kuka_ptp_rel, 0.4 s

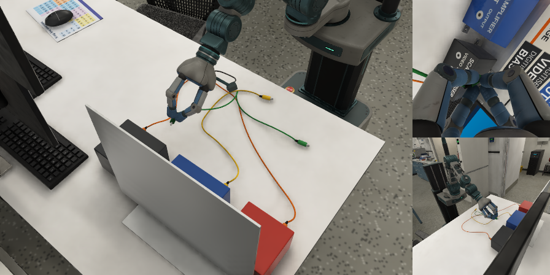R joints 1 6 17 116 -10 -7 6, 783 -16 153, 82 7 -57, 57 -21 79, 8, tips 0 -17 156, 10 0 154, 0 10 154, -17 0 156. Torso joints 539. Camera 1213 536 994, -41 -42 -81, -68 73 -4

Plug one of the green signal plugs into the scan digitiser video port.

PTP_REL {A1 -3.17, A2 -1.49, A3 16.84, A4 -23.49, A5 5.86, A6 5.29, A7 4.26}
GRIP(0.0)
